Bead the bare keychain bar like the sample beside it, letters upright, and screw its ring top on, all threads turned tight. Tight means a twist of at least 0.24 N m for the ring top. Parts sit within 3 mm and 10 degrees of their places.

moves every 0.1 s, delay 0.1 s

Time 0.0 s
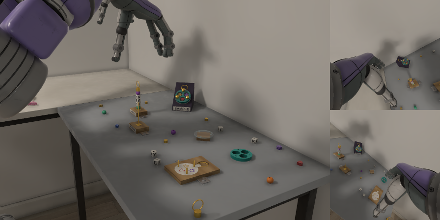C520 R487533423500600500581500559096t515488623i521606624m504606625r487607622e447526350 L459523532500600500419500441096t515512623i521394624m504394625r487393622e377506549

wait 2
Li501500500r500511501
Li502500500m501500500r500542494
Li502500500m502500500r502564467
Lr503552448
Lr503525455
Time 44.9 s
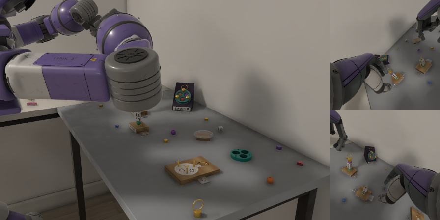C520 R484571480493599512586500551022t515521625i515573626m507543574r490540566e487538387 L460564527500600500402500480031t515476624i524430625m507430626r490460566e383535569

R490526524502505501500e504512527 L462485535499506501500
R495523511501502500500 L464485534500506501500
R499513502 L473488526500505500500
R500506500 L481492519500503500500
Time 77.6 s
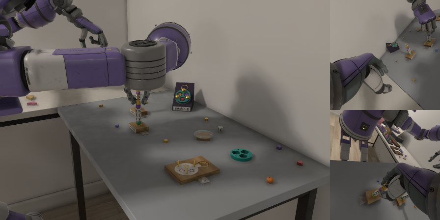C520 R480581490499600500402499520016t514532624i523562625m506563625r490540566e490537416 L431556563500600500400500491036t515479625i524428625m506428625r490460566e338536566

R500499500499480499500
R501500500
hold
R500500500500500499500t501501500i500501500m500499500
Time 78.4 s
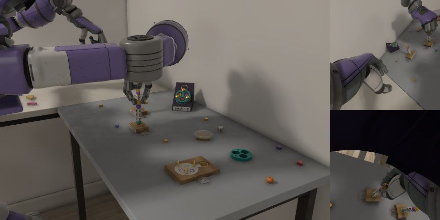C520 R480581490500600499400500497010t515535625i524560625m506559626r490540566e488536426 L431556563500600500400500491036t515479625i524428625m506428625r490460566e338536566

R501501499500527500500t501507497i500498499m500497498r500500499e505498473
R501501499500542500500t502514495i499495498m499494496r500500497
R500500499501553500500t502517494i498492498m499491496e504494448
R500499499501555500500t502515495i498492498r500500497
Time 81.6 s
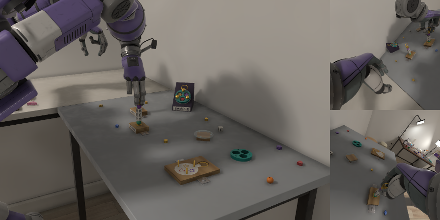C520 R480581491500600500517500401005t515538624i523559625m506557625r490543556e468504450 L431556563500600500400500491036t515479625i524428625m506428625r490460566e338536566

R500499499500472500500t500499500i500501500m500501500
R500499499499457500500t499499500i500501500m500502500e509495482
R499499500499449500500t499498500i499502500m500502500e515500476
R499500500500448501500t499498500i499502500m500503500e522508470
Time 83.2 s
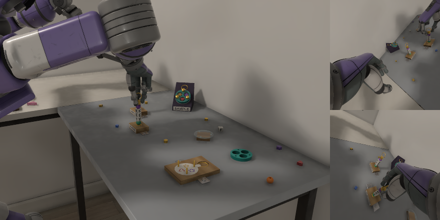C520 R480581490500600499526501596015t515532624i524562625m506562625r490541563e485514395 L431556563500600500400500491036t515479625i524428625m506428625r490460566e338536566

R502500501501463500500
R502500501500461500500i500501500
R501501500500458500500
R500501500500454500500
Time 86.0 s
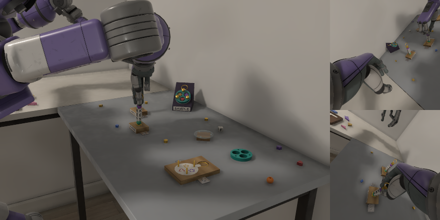C520 R480582490500600499494501600004t514537624i524555625m506558625r490540560e486518394 L431556563500600500400500491036t515479625i524428625m506428625r490460566e338537566

R499500500500539500500e503507504
R500500501501540500500t504515495m500491496r500501498e506516509
R500500501501546499500
R500499501500553500500
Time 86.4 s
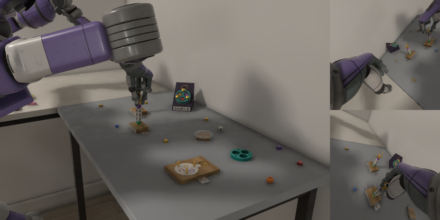C520 R480582490500600499549501587004t514537624i524555625m506558625r490541558e487519395 L431556563500600500400500491036t515479625i524428625m506428625r490460566e338536566

R500499502500556500500r500501499
R500500502500556499500
R500500501500558499500e490488559
R499500501500558500500t505515494r500501499e486488556
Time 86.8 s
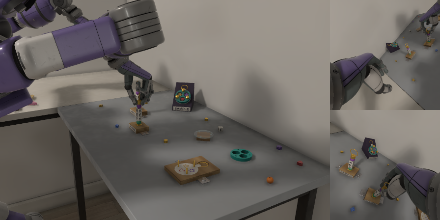C520 R480582490500600500596500526004t514537624i524555625m506558625r490542556e487518413 L431556563500600500400500491036t515479625i524428625m506428625r490460566e338536566

R500500501499558500500e482485551
R500500501499557500500e482493546
R500500501499557500500e482494539
R500500500499556500500e482493532
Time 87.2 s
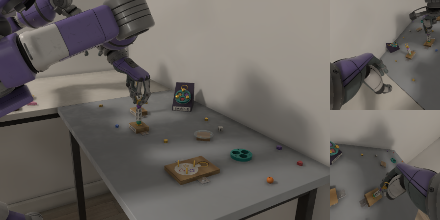C520 R480582491500600500584500446004t515537623i524556625m506558625r490543556e481513434 L431556563500600500400500491036t515479625i524428625m506428625r490460566e338536566

R500499500500549500500e483490524
R500500500500540500500e485491519
R500500500500536500500e475477521
R501499500500525500500e475476517
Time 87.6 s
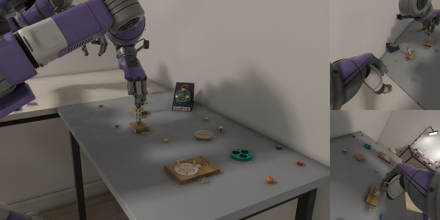C520 R480582490500600499532499405004t515537623i524556625m506558625r490543555e474510445 L431556563500600500400500491036t515479625i524428625m506428625r490460566e338536566

R501498501501511499500
hold
hold
hold
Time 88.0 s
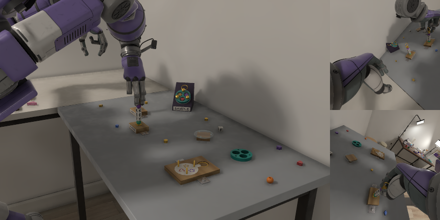C520 R480581491501600500516500401004t515537623i524556625m506558625r490543555e468504450 L431556563500600500400500491036t515479625i524428625m506428625r490460566e338536566

R499499500500495500500t503513496
R499499500500488500500t502506498i499497499m500496498e505502496
R500499500500473500500t500499500i500501500m500501500
R500500499500457501500e510497483
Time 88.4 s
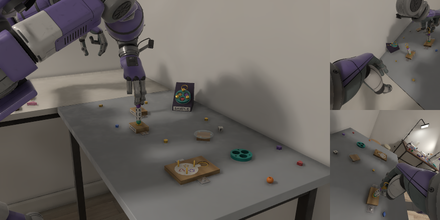C520 R480581491501600500528500404006t515536624i524556625m506558625r490543555e468504449 L431556563500600500400500491036t515479625i524428625m506428625r490460566e338536566

R499499499499448501500t500499500i500502500m500502500e515499476
R499500500500448500500t499499500i500502500m500503500e522508470
R500500500500447500500t499498500i500503500m500503500e524512465
R500500499500448500500e524514460
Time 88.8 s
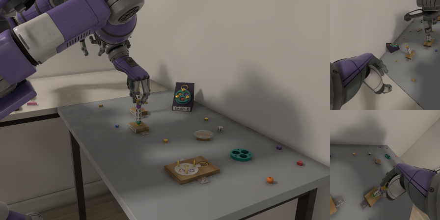C520 R480581491500600499585500448010t515534624i525559626m506561625r490543555e474504439 L431556563500600500400500491036t515479625i524428625m506428625r490460566e338536566

R500499499500447500500m500501500
R500500499500448500500i500502500r500499504
R500500500500447500500t500499500r500499505e512505450
R500500500500447501500r500499505
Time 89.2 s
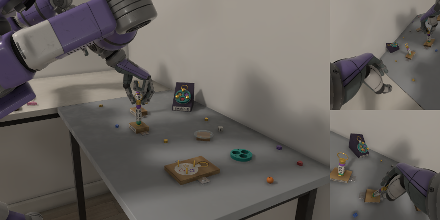C520 R479581490500600499598500522014t515533624i524561626m506563625r490542557e482508422 L431556563500600500400500491036t515479625i524428625m506428625r490460566e338536566

R501500499500448501500i499501500r500499505e506510449
R501500499500448501500r500499505
R502500499500450500500t500499500r500499504e501510461
R502500500501455501500
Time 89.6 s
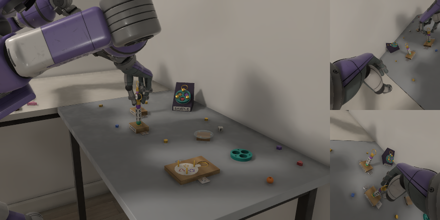C520 R479581490501600499556501583015t515532624i524562626m506563625r490541564e485512401 L431556563500600500400500491036t515479625i524428625m506428625r490460566e338536566

R502500500500458501500
R502501500500461501500r500500501
R502500501501463501500e507529497
R502500501500460500500e511547504 Le501500500
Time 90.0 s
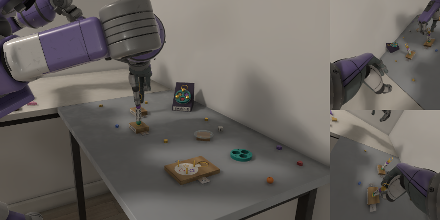C520 R480581490500600499499501600016t515531624i523562626m506563625r490540566e486517393 L431556563500600500400500491036t515479625i524428625m506428625r490460566e338536566

R501501500499455500500
R501501500500450500500
R501500501500449500500
R500500501500447500500
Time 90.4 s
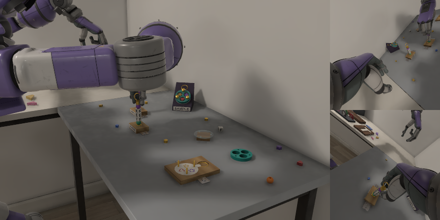C520 R480581490500600499438501579016t515531624i523562626m506563625r490541566e489533398 L431556563500600500400500491036t515479625i524428625m506428625r490460566e338536566

R500500501500446500500e499507549
R500501501500446500500
R500501501499446499500e492495554
R500501501499460499500
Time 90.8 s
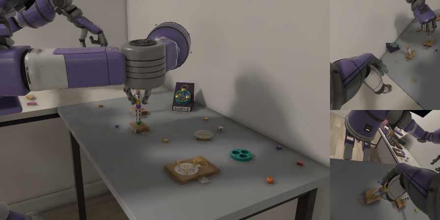C520 R480581490499600501401499514016t515531624i523562626m506563625r490541566e490537418 L431556563500600500400500491036t515479625i524428625m506428625r490460566e338536566

R500499501499480499500
hold
R501500499
hold
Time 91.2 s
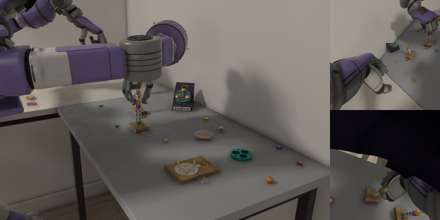C520 R480581490500600500401500486016t515531624i523562626m506563625r490541566e488536428 L431556563500600500400500491036t515479625i524428625m506428625r490460566e339537566

hold
R500501500500502500500t500502500i500496500m500497500
R500501500500505500500t500504500i500494500m500495500
R500501500500511500500m500495500
R500501500500519499500t500504501i500494500m500495500e504498483
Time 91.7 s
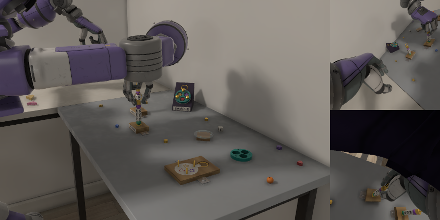C520 R480581490500600500401500490012t515533624i524560626m506560625r490541566e488536427 L431556563500600500400500491036t515479625i524428625m506428625r490460566e339537566

R500501499500534499500t501500500i500498500m500499500
R500500499500548500500t501507497i499496498m500497498r500500499e506495452
R501501499501554500500t502514494i499495497m500494496r500500497
R501500499501557500500t502518494i499494497m499492496
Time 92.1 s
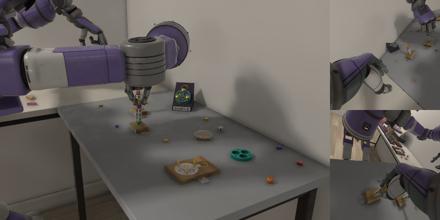C520 R480582490501600499406501535008t515533624i524555626m506559626r490541566e490535415 L431556563500600500400500491036t515479625i524428625m506428625r490460566e338536566

R499499499501555500500t503515495i499495498m499491496r500500497e497486454
R499499500501555500500r500500497e494474463
R499499500502550500500m500490496e492468476
R499499500502544500500r500500497
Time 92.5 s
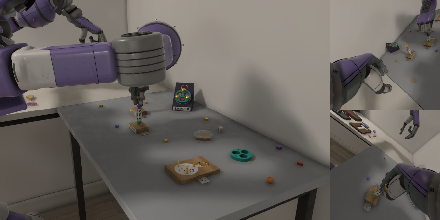C520 R480582490501600498460502591005t514537623i524554624m506559625r490541562e489529396 L431556563500600500400500491036t515479625i524428625m506428625r490460566e338536566

R499499499501540500500r500500497
R499499500500541500500e498490503
R499499501500542500500r500501497e503505508
R500499501500545500500
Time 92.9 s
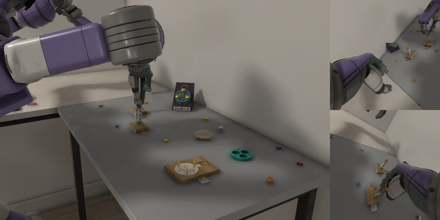C520 R480582490500600499520501598005t514536623i524554625m506558625r490541558e486520393 L431556563500600500400500491036t515479625i524428625m506428625r490460566e338536566

R500499501500551500500
R500499502501554499500r500501499
R500499502501556499500
R500500501500556500500e494493556
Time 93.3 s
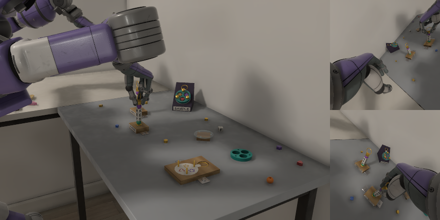C520 R480582490500600500579500561005t514536623i524554625m507558625r490542556e488520405 L431556563500600500400500491036t515479625i524428625m506428625r490460566e338536566

R499500501499557500500e489491558
R499500501499557500500e482483556
R500500500499558500500e477475549
R501499500499557500500e479485542
